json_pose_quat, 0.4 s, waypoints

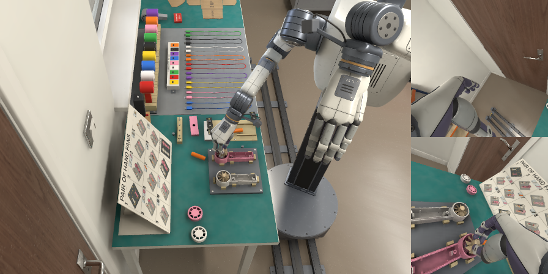R 267 -373 87, 0 -1 -100, 94 -33 0, 7, tips 15 35 124, 24 57 125, 6 57 124, -10 43 56, -22 42 51. L 598 -68 757, 0 0 -100, -100 0 0, 96, tips 15 12 123, 21 -106 124, 4 -106 125, -13 -107 122, -28 -104 102. Base. Camera 1110 -102 1342, -55 -23 -80, -41 91 2
{"right": {"position": [0.267, -0.373, 0.087], "rotation": [0.003, 0.815, 0.579, -0.002], "gripper": 0.007, "thumb": [0.015, 0.035, 0.124], "index": [0.024, 0.057, 0.125], "middle": [0.006, 0.057, 0.124], "ring": [-0.010, 0.043, 0.056], "little": [-0.022, 0.042, 0.051]}, "left": {"position": [0.598, -0.068, 0.757], "rotation": [0.000, 0.707, -0.707, 0.000], "gripper": 0.096, "thumb": [0.015, 0.012, 0.123], "index": [0.021, -0.106, 0.124], "middle": [0.004, -0.106, 0.125], "ring": [-0.013, -0.107, 0.122], "little": [-0.028, -0.104, 0.102]}, "base": [0.000, 0.000, 0.000]}

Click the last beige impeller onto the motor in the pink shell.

{"right": {"position": [0.268, -0.374, 0.076], "rotation": [0.000, 0.815, 0.579, -0.004], "gripper": 0.000, "thumb": [0.017, 0.048, 0.119], "index": [0.022, 0.048, 0.121], "middle": [0.006, 0.051, 0.122], "little": [-0.021, 0.041, 0.052]}, "left": {"position": [0.597, -0.068, 0.758]}}
